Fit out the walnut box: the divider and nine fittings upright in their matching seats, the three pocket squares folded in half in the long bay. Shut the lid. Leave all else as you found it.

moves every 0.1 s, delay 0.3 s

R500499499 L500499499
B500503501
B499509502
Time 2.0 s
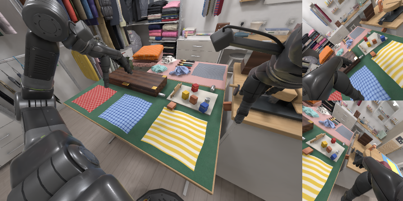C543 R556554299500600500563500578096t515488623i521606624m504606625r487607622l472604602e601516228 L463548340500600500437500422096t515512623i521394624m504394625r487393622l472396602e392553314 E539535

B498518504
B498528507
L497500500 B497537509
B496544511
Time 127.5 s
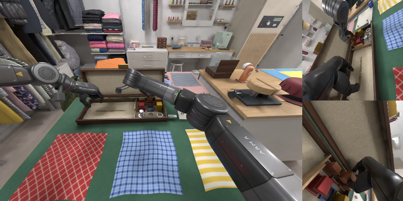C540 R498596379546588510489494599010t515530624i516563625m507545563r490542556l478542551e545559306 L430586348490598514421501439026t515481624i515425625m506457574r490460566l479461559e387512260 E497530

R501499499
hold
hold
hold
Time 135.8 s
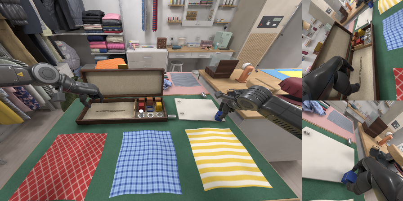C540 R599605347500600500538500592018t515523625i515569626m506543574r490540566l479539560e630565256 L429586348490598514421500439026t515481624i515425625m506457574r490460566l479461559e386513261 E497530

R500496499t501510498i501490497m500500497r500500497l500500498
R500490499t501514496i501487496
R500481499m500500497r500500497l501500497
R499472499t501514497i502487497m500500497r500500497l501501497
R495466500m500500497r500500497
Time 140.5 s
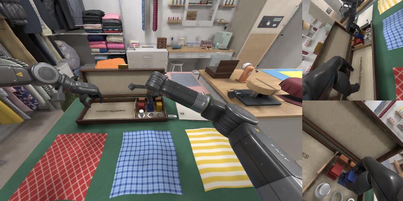C540 R500601367500600500495500600016t515525624i515567626m507545562r490543556l478542551e571568305 L430586348490598514421501439026t515481624i515425625m506457574r490460566l479461559e387512260 E497530

R501504499
R501503499t500513497i502486496
R501503499
R501504499
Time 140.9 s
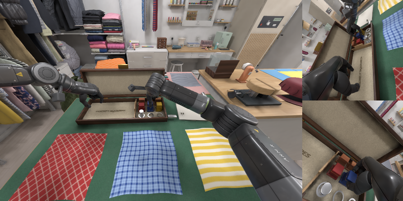C540 R500602366500600500494500600016t515525624i515567626m507545562r490543556l478542551e571569305 L430586348490598514421501439026t515481624i515425625m506457574r490460566l479461559e387512260 E497530

R501503499
hold
hold
hold
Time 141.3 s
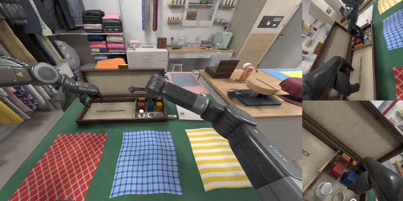C540 R500604366500600500494500600016t515525624i515567626m507545562r490543556l478542551e571570304 L430586348490598514421501439026t515481624i515425625m506457574r490460566l479461559e387512260 E497530

Rt500507499i501493499
Rt500499500i500499500
R501498498i500501500
Rt500498500i500501500
R501498499t500498500i500502500
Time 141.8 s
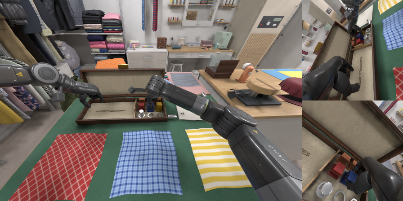C540 R500605366500600500494500600017t515524625i515568626m507545562r490543556l478542551e571571304 L430586348490598514421501439026t515481624i515425625m506457574r490460566l479461559e387512260 E497530

Rt500497500i500502500
Rt500496500i500505500m500499504r500498504l500498503
Rt500498500m500498507l500499503
Ri500502500m500499508r500498507l501498506
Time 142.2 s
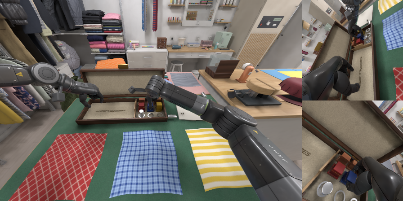C540 R500605366500600500494500600021t515522625i515570626m507545562r490543556l478542551e571571304 L430586348490598514421501439026t515481624i515425625m506457574r490460566l479461559e387512260 E497530

Rm500499507l501500503
Rl500500503
Rt500501500m500500503r500500502l500500502
Rr500500502
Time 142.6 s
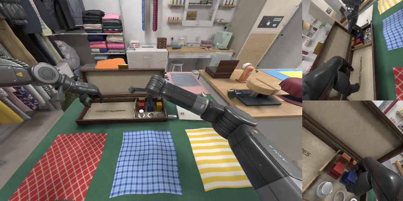C540 R500605366500600500494500600024t515520624i515574626m507544570r490541562l478540556e571571304 L430586348490598514421501439026t515481624i515425625m506457574r490460566l479461559e387513260 E497530

Rr500500502
Rl500500501
R501498499
R501494499
R501488499l501499501
R502480499
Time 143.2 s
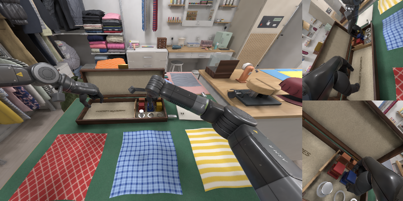C540 R500605366500600500494500600023t515520624i515574626m507543574r490541565l478540558e571571305 L430586348490598514421501439026t515481624i515425625m506457574r490460566l479461559e387513260 E497530

R504476497
R514479492501501498500
R527487486500502495500e520491497
R537495482500502493500e526493495
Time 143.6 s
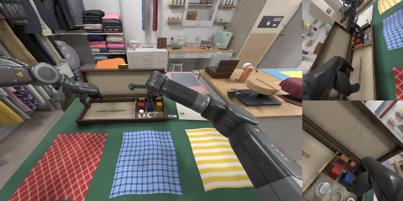C540 R500599366500600500494500600023t515520624i515574626m507543574r490541566l479539560e571569305 L430586348490598514421501439026t515481624i515425625m506457574r490460566l479461559e387512260 E497530

R541498479500502492500e530496492
R541501478500502491500e530499490
R541502478500502491500e528499489
R536508481500502493500e525502489
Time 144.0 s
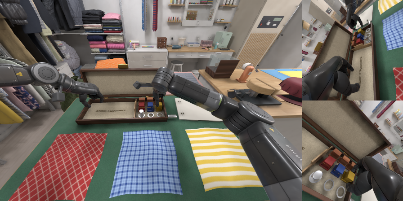C540 R512594360507600501496500600023t515520624i515574626m507543574r490541566l479539560e578565304 L430586348490598514421501439026t515481624i515425625m506457574r490460566l479461559e387512260 E497530

R529515485499502494500
R516525491
R505531496500501498500
R500531498
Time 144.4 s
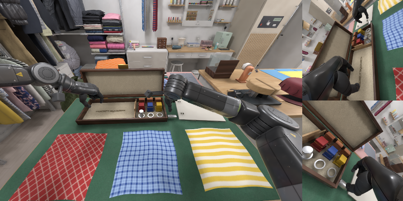C540 R527597352518598501499499600023t515520624i515574626m507543574r490541566l479539560e591565299 L429586348490598514421501439026t515481624i515425625m506457574r490460566l479461559e386513261 E497530

R498525499500500500500
R499516499
R500509499
R501504499
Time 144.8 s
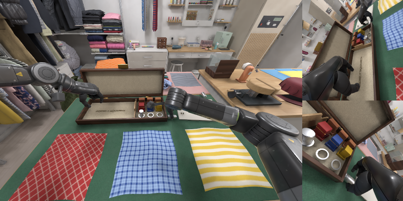C540 R530609350521598500500500600023t515520624i515574626m507543574r490541566l479539560e593571296 L429586348490598514421501439026t515481624i515425625m506457574r490460566l479461559e386513260 E497530

hold
hold
hold
R500498499t500505500i500492500
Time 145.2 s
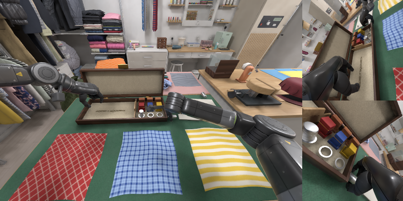C540 R530613350521598500500500600023t515520624i515574626m507543574r490541566l479539560e593573296 L429586348490598514421501439026t515481624i515425625m506457574r490460566l479461559e386512260 E497530

R499498499
Rt500505500i500492499
Rt500505500i500492499
Rt500504500i501493500
Rt500501500i500498500
Rt501504498i501496498m500500499r500500499l500500499
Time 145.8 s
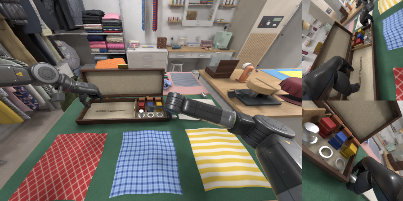C540 R529613350521598500500500600015t515525624i515566626m507543574r490541566l479539560e593573296 L429586348490598514421501439026t515481624i515425625m506457574r490460566l479461559e386513260 E497530

R501498499m500500497r500500497l500500498
R501496499t501508499i501493499l500500497
R503492499m500500497r500500497
R504489499
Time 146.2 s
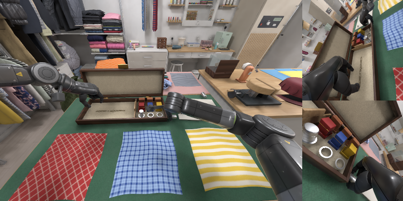C540 R529613350521598500500500600013t515526625i515564626m507544574r490541565l479539559e593573296 L429586348490598514421501439026t515481624i515425625m506457574r490460566l479461559e386513260 E497530

R506487500i501493498m500500498r500501498l500501498
R507486500e505490500
R507485500
R507483499
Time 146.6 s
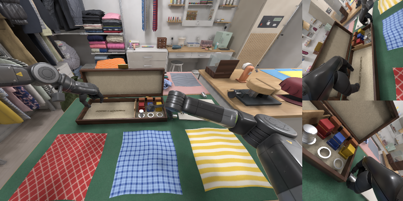C540 R530611350520598500500500600012t515527625i515564626m507544570r490540562l479539557e594572296 L429586348490598514421501439026t515481624i515425625m506457574r490460566l479461559e386513260 E497530

R506483499
R505483499
R502488499
R501493499
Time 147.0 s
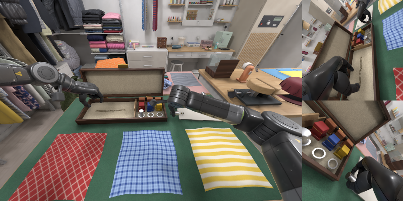C540 R532605350521598500500500600012t515527625i515563626m507544569r490541561l478540555e596568295 L429586348490598514421501439026t515481624i515425625m506457574r490460566l479461559e386512260 E497530

hold
hold
hold
R500498499501501502500
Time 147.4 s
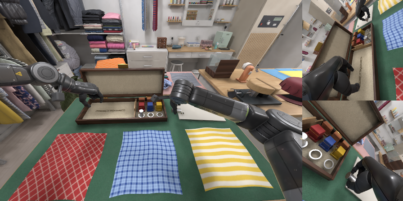C540 R534600350521598500500500600012t515527625i515563626m507544569r490541561l478540555e596566296 L429586348490598514421501439026t515481624i515425625m506457574r490460566l479461559e386512260 E497530

R500498499503501503500
R500497499504501506500
R500496499506502508500
R500495498508503511500
R499495498509504513500
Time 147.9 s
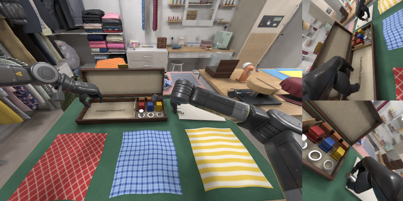C540 R533600350518598502501498600012t515527625i515563626m507544569r490541561l478540555e597567295 L429586348490598514421501439026t515481624i515425625m506457574r490460566l479461559e386512260 E497530

R499494498510504515500
R499495498510503515500
R499495498510503515500
R499495498510504515500e513509486
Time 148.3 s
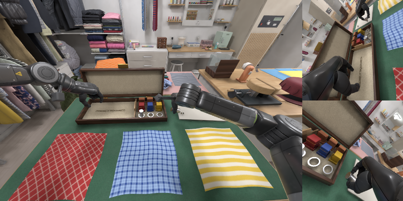C540 R532598351504599512506488599012t515527625i515563626m507544569r490541561l478540555e602570291 L429586348490598514421501439026t515481624i515425625m506457574r490460566l479461559e386512260 E497530

R498495497510504515500e512509486
R498495497510504515500e511511486
R499496498510504515500e510513487
R498496498510503515500e508513487
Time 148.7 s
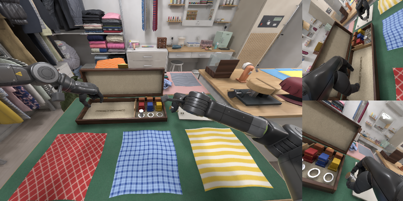C540 R531596351484595526515476596012t515527625i515563626m507544569r490541561l478540555e607574286 L429586348490598514421501439026t515481624i515425625m506457574r490460566l479461559e386512260 E497530

R497497499508501515500
R496498500504499515500
R495500501500496516500
R493501501497493516500
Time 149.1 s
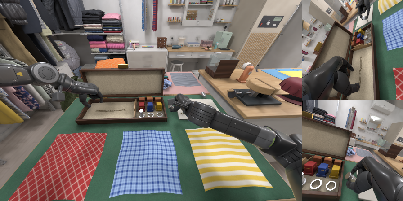C540 R529594351466585541526467591012t515527625i515563626m507544569r490541561l478540555e612579280 L429586348490598514421501439026t515481624i515425625m506457574r490460566l479461559e386513261 E497530

R493502501496491516500
R493502502496491515500
R493502502496491516500
R493501502496491516500
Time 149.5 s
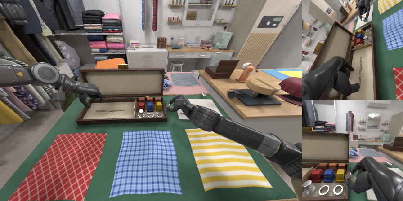C540 R526594351446574540528472592012t515527625i515563626m507544569r490541561l478540555e615583275 L429586348490598514421501439026t515481624i515425625m506457574r490460566l479461559e386513261 E497530

R493502501496491516500e504500495
R492502501496491516500e503499497
R492502502496492516500e501500499
R492502502496492516500
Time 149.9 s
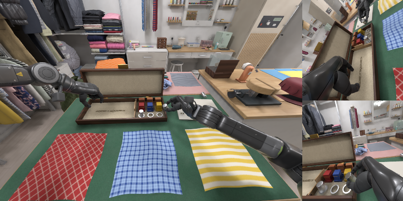C540 R522595352426562527521483596012t515527625i515563626m507544569r490541561l478540555e617584271 L429586348490598514421501439026t515481624i515425625m506457574r490460566l479461559e386513261 E497530

R492502501497492514500
R493503501497493513500
R496508501498495509500
R498514500499497505500
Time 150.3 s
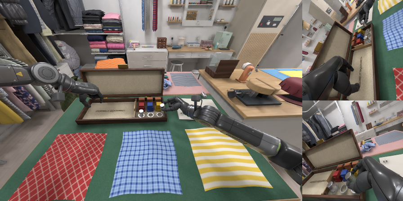C540 R518596353411544514512493599012t515527625i515563626m507544569r490541561l478540555e617584271 L429586348490598514421501439026t515481624i515425625m506457574r490460566l479461559e386513261 E497530

R499513499
R500510499500500501500
hold
R500501499
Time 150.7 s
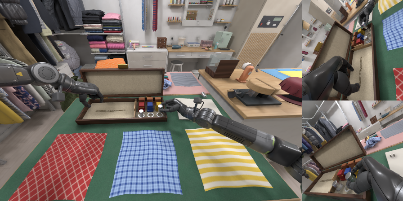C540 R516600353405531505505497600012t515527625i515563626m507544569r490541561l478540555e617582272 L429586348490598514421501439026t515481624i515425625m506457574r490460566l479461559e386512260 E497530

hold
hold
R500499499
hold
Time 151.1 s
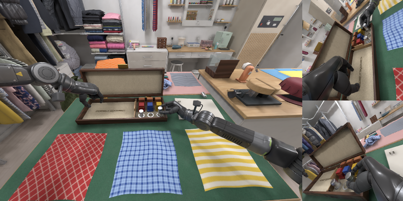C540 R516602353405531506505497600012t515527625i515563626m507544569r490541561l478540555e617583272 L429586348490598514421501439026t515481624i515425625m506457574r490460566l479461559e386512260 E497530

R499499499
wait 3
R498500497498502501500
R498501497497505502500
R498502497497507503500
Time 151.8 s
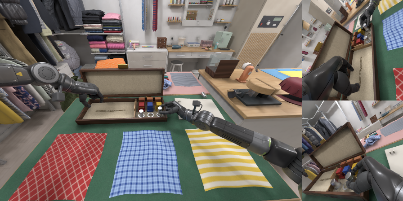C540 R515602353405531506505497600012t515527625i515563626m507544569r490541561l478540555e616584272 L429586348490598514421501439026t515481624i515425625m506457574r490460566l479461559e386512260 E497530

R500501499497508503500
hold
R500500499
hold
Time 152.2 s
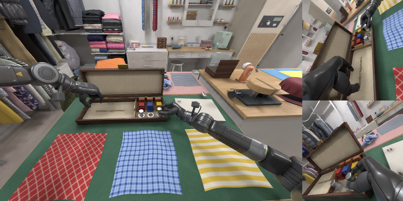C540 R515603353405528511512501599012t515527625i515563626m507544569r490541561l478540555e614592269 L429586348490598514421501439026t515481624i515425625m506457574r490460566l479461559e386512261 E497530

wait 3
R501500500
R502501500
hold
R501501499
R501502499
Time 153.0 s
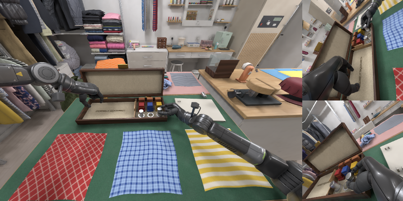C540 R515603353405527514515502599012t515527625i515563626m507544569r490541561l478540555e613596267 L429586348490598514421501439026t515481624i515425625m506457574r490460566l479461559e386513261 E497530

R501502499500501500500
R501501499
hold
R500499499
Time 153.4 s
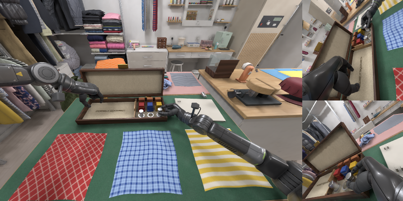C540 R515604353405527514515502599012t515527625i515563626m507544569r490541561l478540555e613596267 L429586348490598514421501439026t515481624i515425625m506457574r490460566l479461559e386513261 E497530

hold
R500499499
hold
Rt501505499i501495499
R501499499t500502500i500498500
Rt500499500i500501500
Rt500499500i500501500
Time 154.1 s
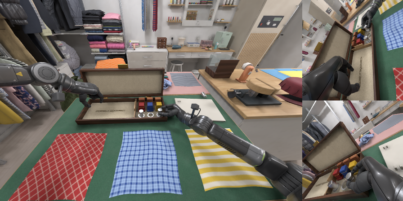C540 R516605353405528514516502599012t515527625i515563626m507544569r490541561l478540555e613597266 L429586348490598514421501439026t515481624i515425625m506457574r490460566l479461559e386513261 E497530

Rt500498500i500502500
Rt500498500i500502500
Rt500496500i499504500
Rt500498499i500504499m500500501r500500501l500500501
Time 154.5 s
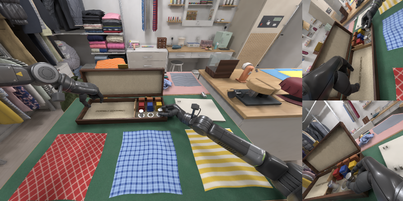C540 R516605353405527514516502599014t515525625i515564626m507544569r490541561l478540555e613597266 L429586348490598514421501439026t515481624i515425625m506457574r490460566l479461559e386513261 E497530

Rt500501499i500502499m500500502r500499503l500499502
Rl501499503
Rt500502500m499500502r500499503
Rm499500502l500500502
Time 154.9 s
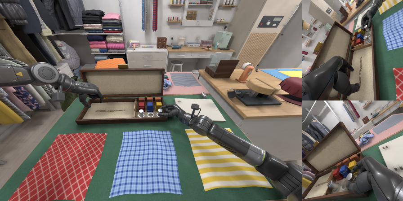C540 R516605353405527514516502599019t515522625i515568626m507544569r490541561l478540555e613597266 L429586348490598514421501439026t515481624i515425625m506457574r490460566l479461559e386513261 E497530

Rt500501500m500500502r500500502
Rm500500502l500500501
Rm500500502
hold
R502497499
R503494500
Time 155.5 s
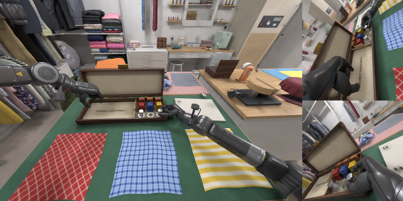C540 R516605353405528514516502599016t515525624i515569625m506543573r490540566l479539559e613597266 L429586348490598514421501439026t515481624i515425625m506457574r490460566l479461559e386513261 E497530

R506488500
R510482500
R515479501499503499500t500499500
R519479505497508497500
R522480508496512496500i500501500
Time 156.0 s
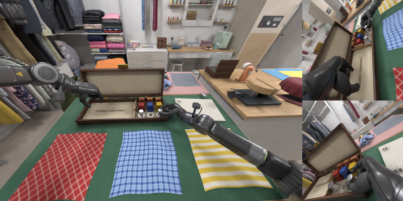C540 R517603353405527515516502599016t515525624i515569625m506543574r490540566l479539559e614595267 L429586348490598514421501439026t515481624i515425625m506457574r490460566l479461559e386513261 E497530

R524481510495514495500
R526482512494516495500t500499500
R525481512494517495500
R525482512494517494500i500501500e499490510
